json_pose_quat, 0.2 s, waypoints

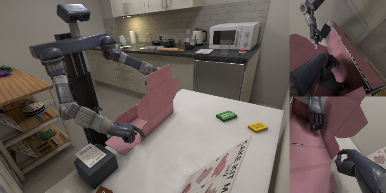R 675 -218 36, 13 16 -98, 64 74 21, 0, tips 33 78 94, 29 110 121, 5 40 64, -9 38 59, -22 37 54. L 620 62 18, 26 0 -97, -7 100 -2, 62, tips 15 -8 124, 21 -85 125, 4 -86 125, -12 -86 121, -27 -88 109. Base. Camera 1133 -573 546, -62 65 -45, 76 64 -11
{"right": {"position": [0.675, -0.218, 0.036], "rotation": [0.036, 0.350, 0.931, 0.097], "gripper": 0.000, "thumb": [0.033, 0.078, 0.094], "index": [0.029, 0.110, 0.121], "middle": [0.005, 0.040, 0.064], "ring": [-0.009, 0.038, 0.059], "little": [-0.022, 0.037, 0.054]}, "left": {"position": [0.620, 0.062, 0.018], "rotation": [0.131, -0.035, 0.991, -0.005], "gripper": 0.062, "thumb": [0.015, -0.008, 0.124], "index": [0.021, -0.085, 0.125], "middle": [0.004, -0.086, 0.125], "ring": [-0.012, -0.086, 0.121], "little": [-0.027, -0.088, 0.109]}, "base": [0.000, 0.000, 0.000]}

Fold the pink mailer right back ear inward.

{"right": {"position": [0.647, -0.205, 0.020], "rotation": [0.035, 0.351, 0.931, 0.097], "ring": [-0.010, 0.038, 0.059]}, "left": {"position": [0.620, 0.063, 0.009], "rotation": [0.129, -0.034, 0.991, 0.005], "gripper": 0.063, "thumb": [0.015, -0.008, 0.125], "index": [0.022, -0.088, 0.126], "little": [-0.027, -0.089, 0.109]}}
